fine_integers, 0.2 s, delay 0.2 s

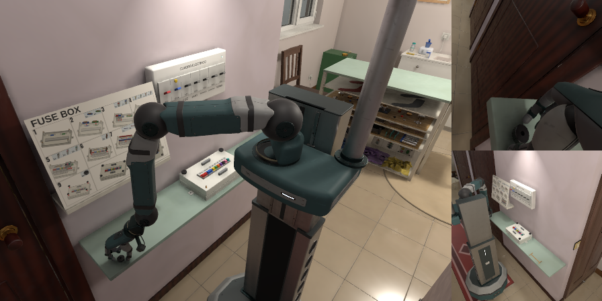R 434 -364 18, 2 -2 -100, 70 -72 2, 22, tips 15 21 124, 15 73 125, 7 43 74. Base. Camera 680 339 936, -63 -54 -56, -66 75 3
43433,-36378,1760,28927,11723,135,2203,1461,2086,12435,1519,7271,12549,663,4306,7372,0,0,0

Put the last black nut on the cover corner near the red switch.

43305,-36460,1796,28927,11718,130,1697,1561,2586,12435,1519,6771,12549,661,4309,7386,-2,0,0
